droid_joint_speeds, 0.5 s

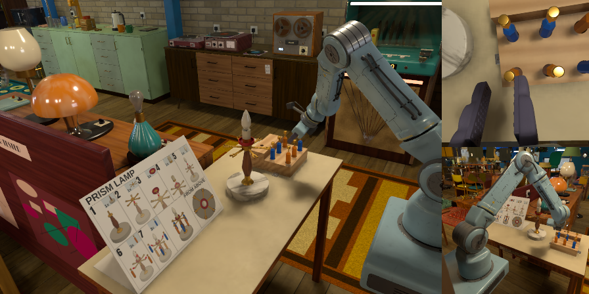R joints 10 44 -33 112 85 48 48, 567 -258 166, 58 5 -82, 8 -100 0, 27. Torso joints 525. Camera 113 850 760, 52 -71 -47, -82 -56 -6

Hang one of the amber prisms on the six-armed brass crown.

[0.00, 0.13, 0.04, -0.04, 0.16, 0.00, -0.11, 0.63, 0.000]
